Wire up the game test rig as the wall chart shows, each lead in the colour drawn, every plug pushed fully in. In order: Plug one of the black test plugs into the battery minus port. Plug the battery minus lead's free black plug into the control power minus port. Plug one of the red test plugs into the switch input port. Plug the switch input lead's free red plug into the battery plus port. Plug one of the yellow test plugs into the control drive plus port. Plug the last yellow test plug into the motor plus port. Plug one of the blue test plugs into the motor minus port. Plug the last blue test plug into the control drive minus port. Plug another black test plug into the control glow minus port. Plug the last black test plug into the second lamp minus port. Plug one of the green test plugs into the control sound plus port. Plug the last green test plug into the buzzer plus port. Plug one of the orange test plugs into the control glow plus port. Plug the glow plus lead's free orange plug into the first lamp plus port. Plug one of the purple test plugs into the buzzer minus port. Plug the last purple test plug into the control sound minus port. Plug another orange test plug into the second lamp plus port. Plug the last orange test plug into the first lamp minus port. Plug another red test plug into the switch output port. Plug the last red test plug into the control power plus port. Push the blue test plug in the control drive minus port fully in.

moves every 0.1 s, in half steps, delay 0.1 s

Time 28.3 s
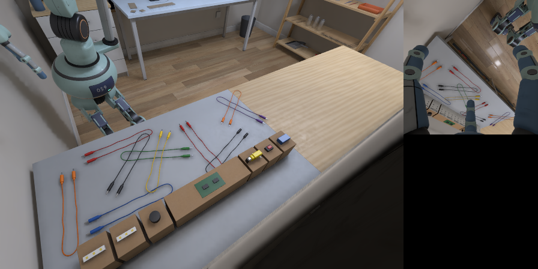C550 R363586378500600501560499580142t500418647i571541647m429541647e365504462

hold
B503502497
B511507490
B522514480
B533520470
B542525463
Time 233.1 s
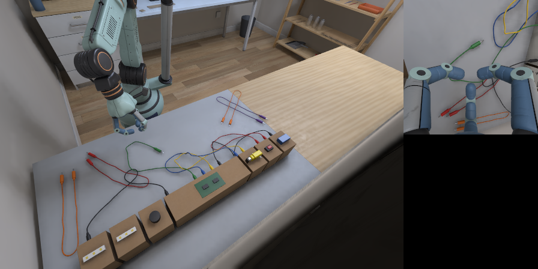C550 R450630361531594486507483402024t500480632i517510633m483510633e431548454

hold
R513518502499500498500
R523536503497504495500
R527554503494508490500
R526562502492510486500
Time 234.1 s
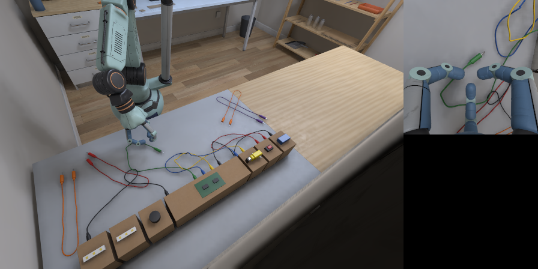C550 R457646362538590479499478402024t500480632i517510633m483510633e430549451

hold
R502502499
R510520494
R520540491499500498500
R519542489
R514534492
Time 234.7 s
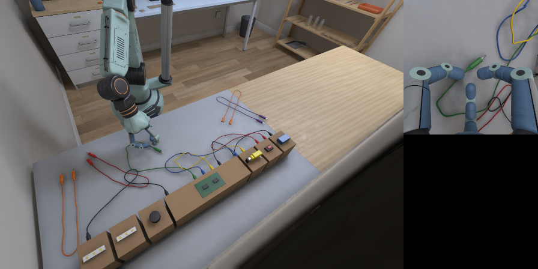C550 R460653360539590479499478402024t500480632i517510633m483510633e431550446

R510524494
R508516498
R505510497
R502506499
hold
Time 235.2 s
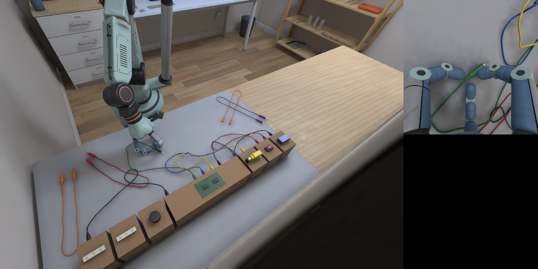C550 R462656359539590479499478403023t500481632i517510633m483510632e431550443

Rt500499501m499500500
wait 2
R502504499t500504501i496497500m503497501
R502506499
Ri495497500m503497501
Rt500503501i495498500m504497500
Rt500504500i495498500m504497500
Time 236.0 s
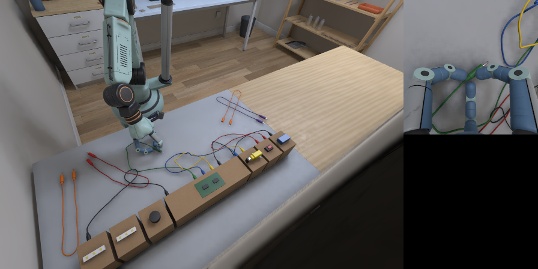C550 R462657359539590479499478403016t500485632i515508633m487508633e431550443

Rt500504500i495498500m505498500
Rt500504500i495498500m504498500
Rt500504500m505498500
Rt500499500m500499500
Rt500501499i496499498m503498498
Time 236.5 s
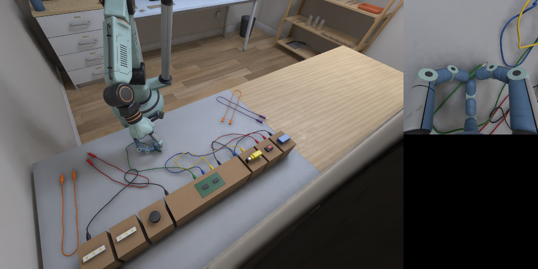C550 R463656359539589479499477403009t500489633i515508633m491505633e431550443

Rt500504497i495497497m505496496
Rm505497496
hold
Ri498499500m504496496
hold
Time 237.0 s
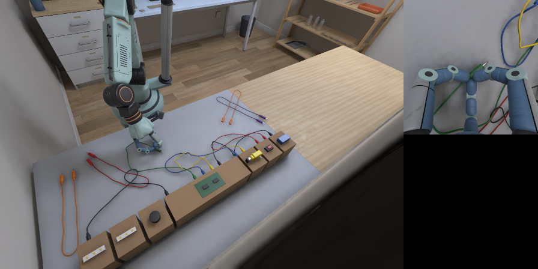C550 R462657359539590479498477403006t500489633i511506630m492506633e431550443

hold
R500502500i500500502m504495496
R500496500
R500488500
R500478500i501500502m504495496
R500472500t500503498i498499499m504497497
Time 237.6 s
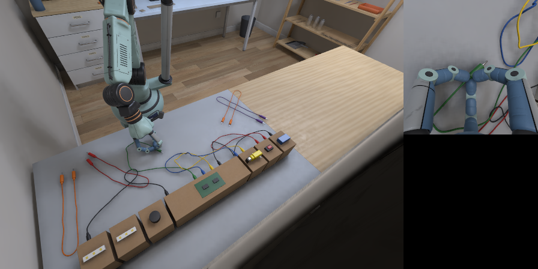C550 R462655359539590479499478403006t500490633i511506631m492505633e431550444

R500466500
R500464500
R500466500
R500482500
R500494500
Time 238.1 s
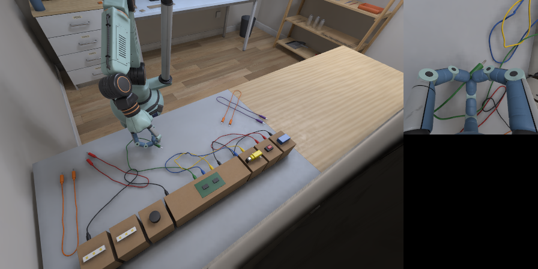C550 R462647359539590479498478403005t500490633i510505631m492505633e431549449

hold
hold
R501488481500504500500i499499499m505496496
R502476458500508500500t500505497i497498498m507495495
R501480433498518497500
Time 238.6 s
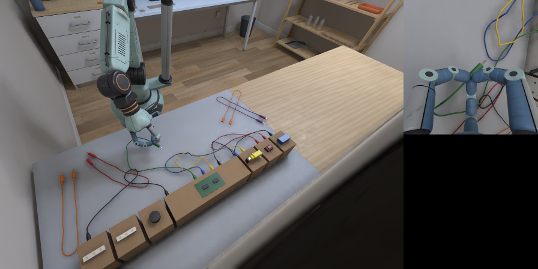C550 R462643355538590478496478403004t500490633i509505630m492505633e431550447

R504490413497528495500
R507498407494534494500t500505497i497499499m507494494
R509504406493538492500t500506496i497499498m508494493
R509506406491540489500t500507496i496498498m509493493
R510510407491538489500m509493492
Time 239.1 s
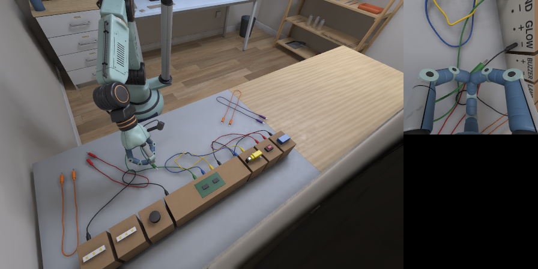C550 R464643332535587465468476408002t500491632i507504629m493506633e432553435

R512512415491532489500i496498498
R515514428492524490500t500507495m510492492
R515512446494514494500
R515508464496506497500
R508504482t500506496i497498498m509493493
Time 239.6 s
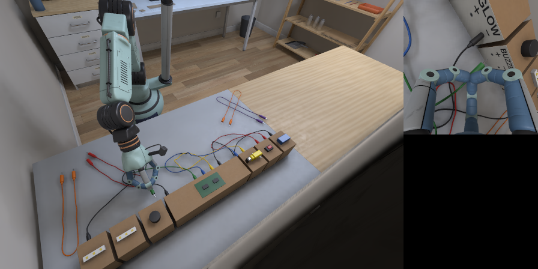C550 R468646312532582453447475419001t500491633i507504629m493506633e435560421

Rt500505497i498499499m507493494
hold
hold
hold
hold
R508502493506502503500
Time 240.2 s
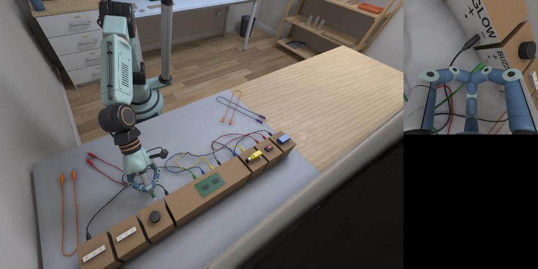C550 R468646311532582453447474419001t500491633i507504629m493506633e435560420

R514502488509504509500
R508506486507504508500
R500508491
R496508493
R496508493
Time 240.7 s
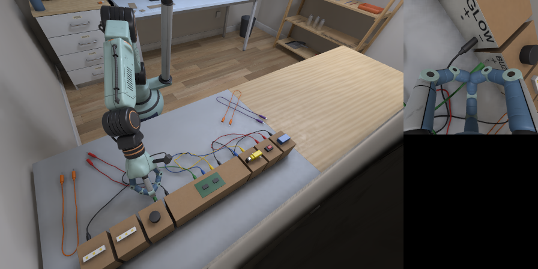C550 R469647309527586456446476420001t500491633i507504629m493506633e436563417

R498508492
R499506494
R502502495
R506498494
R508496493
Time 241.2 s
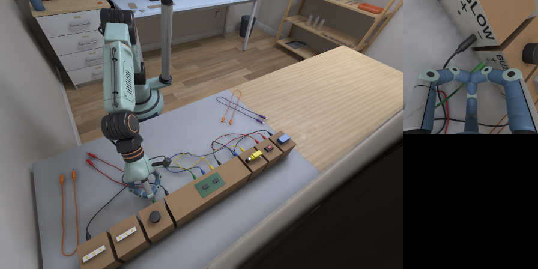C550 R469649307527586456446476420001t500491633i507503629m493506634e437564415

R508496493t500506496i497499498m508493493
R506498494t500507495i496498498m509493492
Rt500508495i495498497m510492492
hold
hold
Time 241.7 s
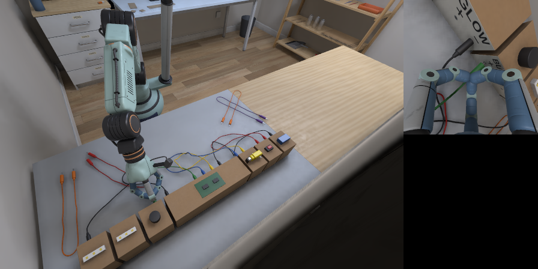C550 R470648306527585456446476420001t500491633i507503629m493506634e437565414

R504500495494500497500t500512491i490495492m516489485
R505500493486500492500t500517486i484491485m522486477
R505500493482500489500i484491485m522485477
R506502490482500487500t500517486
R508502489482500487500m523485477
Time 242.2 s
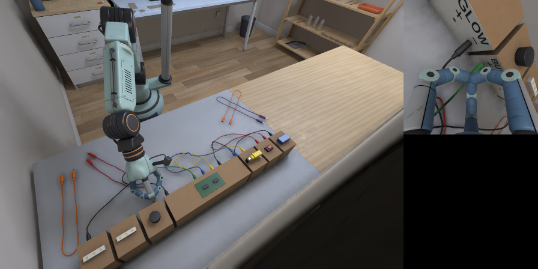C550 R471648306533578447444471422000t500491633i506503629m493506633e436563417

R507502487484500488500
R506500490490500494500
R508498489
R505498493
R504498495
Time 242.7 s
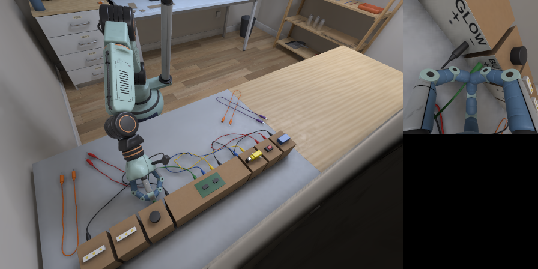C550 R471648305537572442442468425000t500491633i506503629m493506634e436562417

R503500496
hold
R504500495499500498500
hold
hold
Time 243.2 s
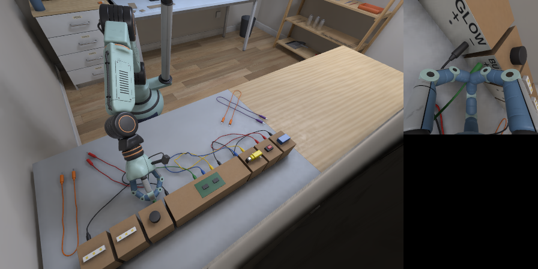C550 R471648305537572441442468425000t500491633i506503629m493506634e436562418

R502500499
R500498500t500511491i490495491m516489484
R499498503t500499498i502501499m502497494
R498498505t500489501i511507503m491504498
R494496510t500488501i511507503m489504499
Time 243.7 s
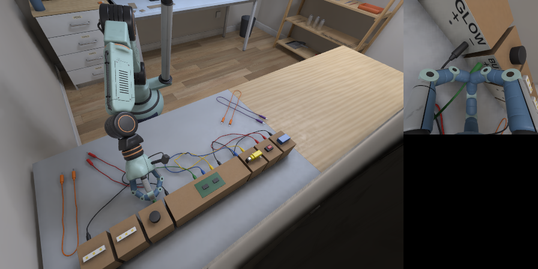C550 R471648305537572441442468425002t500490632i507503629m493506632e435562418

R492494518t500490501m488505501
R500488537499504498500t500497499m495503501
R514482558500508496500m499501501
R534480582498514492500
R550484598498520488500
